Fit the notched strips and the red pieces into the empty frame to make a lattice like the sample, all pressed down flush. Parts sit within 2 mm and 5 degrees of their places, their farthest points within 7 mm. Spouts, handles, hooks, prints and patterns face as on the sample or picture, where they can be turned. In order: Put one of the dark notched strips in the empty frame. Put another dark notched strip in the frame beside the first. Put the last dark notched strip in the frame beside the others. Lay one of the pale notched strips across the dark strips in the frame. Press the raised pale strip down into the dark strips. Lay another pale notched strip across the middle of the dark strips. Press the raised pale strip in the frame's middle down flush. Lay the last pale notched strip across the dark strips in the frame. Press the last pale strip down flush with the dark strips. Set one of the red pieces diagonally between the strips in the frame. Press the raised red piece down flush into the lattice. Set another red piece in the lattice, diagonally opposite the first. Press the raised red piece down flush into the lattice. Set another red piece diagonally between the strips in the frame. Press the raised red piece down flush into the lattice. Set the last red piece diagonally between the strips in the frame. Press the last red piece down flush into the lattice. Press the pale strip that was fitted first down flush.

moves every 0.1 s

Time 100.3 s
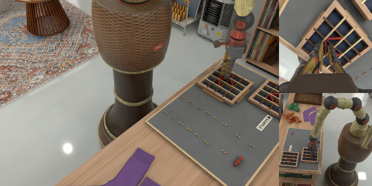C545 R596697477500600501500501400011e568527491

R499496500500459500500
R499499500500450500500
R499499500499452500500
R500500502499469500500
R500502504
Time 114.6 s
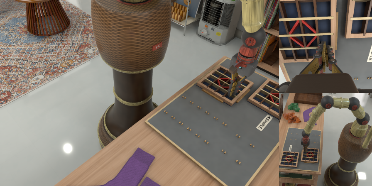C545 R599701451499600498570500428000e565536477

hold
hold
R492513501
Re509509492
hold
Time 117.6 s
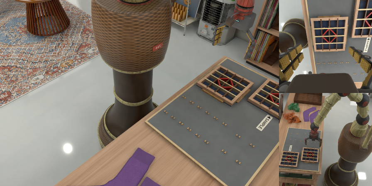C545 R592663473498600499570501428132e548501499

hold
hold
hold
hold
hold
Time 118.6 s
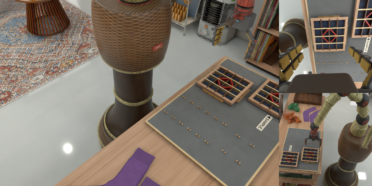C545 R592663473498600499570501428132e548501499

done
